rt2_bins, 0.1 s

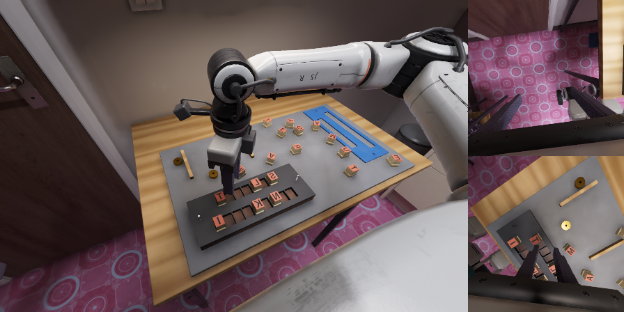R 386 -142 80, 0 0 -100, 76 -66 0, 38. L 350 330 140, 0 0 -100, 1 -100 0, 128. Base. Head -25 47. Camera 142 -34 459, 62 -29 -73, -42 -91 0

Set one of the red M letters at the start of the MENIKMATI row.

0 140 117 127 128 128 96 179 128 128 128 128 128 128 0 128 128 128 128 128
